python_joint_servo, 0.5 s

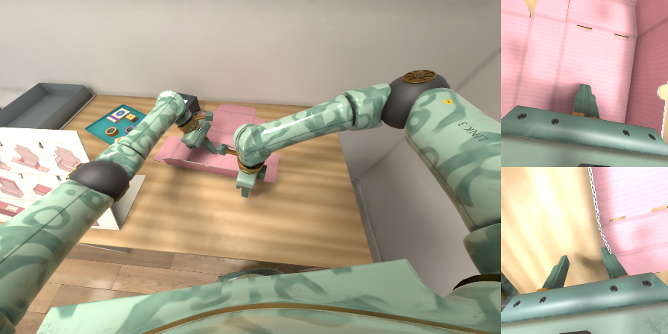R joints 95 18 -110 107 99 -79 44, 417 -27 43, 3 7 -100, 94 -33 1, 60. L joints 67 10 -46 45 103 -107 -56, 595 91 18, -16 -44 -89, -93 36 -1, 0. Torso joints 266. Base. Head -6 57. Camera 164 -8 528, 55 -6 -83, -11 -99 0
right.servo_j([1.666, 0.319, -1.913, 1.865, 1.730, -1.385, 0.767])
right.gripper.move(0.060)
left.servo_j([1.171, 0.168, -0.799, 0.783, 1.799, -1.860, -0.974])
left.gripper.move(0.000)
torso.move(0.266)
base.move(0.000, 0.000, 0.000)
head.move(-0.113, 0.987)

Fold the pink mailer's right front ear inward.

right.servo_j([1.631, 0.137, -1.853, 1.502, 1.850, -1.415, 0.569])
left.servo_j([1.166, 0.161, -0.802, 0.769, 1.792, -1.853, -0.985])
